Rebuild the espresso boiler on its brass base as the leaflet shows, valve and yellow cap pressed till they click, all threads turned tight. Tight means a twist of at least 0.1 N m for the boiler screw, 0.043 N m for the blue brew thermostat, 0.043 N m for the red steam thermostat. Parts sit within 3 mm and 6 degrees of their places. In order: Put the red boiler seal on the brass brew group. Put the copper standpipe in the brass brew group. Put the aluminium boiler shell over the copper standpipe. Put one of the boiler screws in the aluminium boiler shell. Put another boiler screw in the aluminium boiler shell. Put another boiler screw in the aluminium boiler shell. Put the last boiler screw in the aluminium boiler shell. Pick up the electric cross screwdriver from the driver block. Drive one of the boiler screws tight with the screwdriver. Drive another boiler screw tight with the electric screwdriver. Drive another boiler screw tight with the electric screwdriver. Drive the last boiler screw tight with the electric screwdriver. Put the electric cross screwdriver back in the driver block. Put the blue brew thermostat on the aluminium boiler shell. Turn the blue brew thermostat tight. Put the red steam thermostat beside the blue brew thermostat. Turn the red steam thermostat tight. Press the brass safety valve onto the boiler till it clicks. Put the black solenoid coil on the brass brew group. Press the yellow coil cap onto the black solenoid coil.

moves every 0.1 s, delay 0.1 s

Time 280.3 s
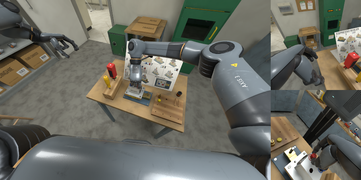C557 R502616335500600499493499400003t516534623i525560624m506545564r486543557e564548307 L404581372547587485470500405061t517492624i527415625m506414624r487460567e382523270 E505556

R499498500
R499497500
hold
hold
R500500499500500500500
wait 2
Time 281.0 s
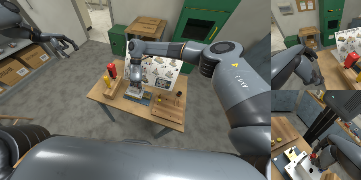C557 R503616334499600499493499400003t517533623i525560624m506545564r486543557e564548307 L404581372547587485470500405061t517492624i527415625m506414624r487460567e382523270 E505556

hold
R499498500501499500500t504514496i499485495
R499497501t502506498i500494498
R499497501500499500500t500499500i500500499
R499498500500498500500i500501500
R499498500t499498500i500501500
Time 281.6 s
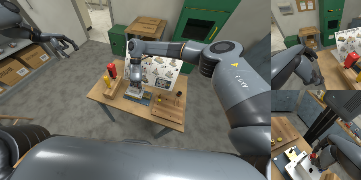C557 R502615335500600500494500400004t517533623i525562625m506545564r486543557e564548307 L404581372547587485470500405061t517492624i527415625m506414624r487460567e382523270 E505556

R500499500500496500500t500498500i500501500
R501500499500478500500t500497500i500501499
R501500498500459500500i500501499
R500500498500450500500
R501500498501449499500
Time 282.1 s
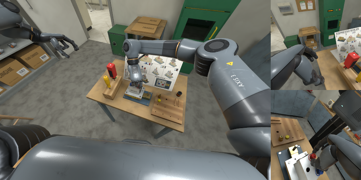C557 R502615334499600500527500404009t517530623i525564624m506545564r486543557e557546307 L403581372547587485470500405061t517492624i527415625m506414624r487460567e381523270 E505556

R502500498501449499500
R503500499500448499500
R503500499500448499500
R503500500500449500500t500499500m500499505r500498504
R502500500500450500500i500501501m500500506r500499505
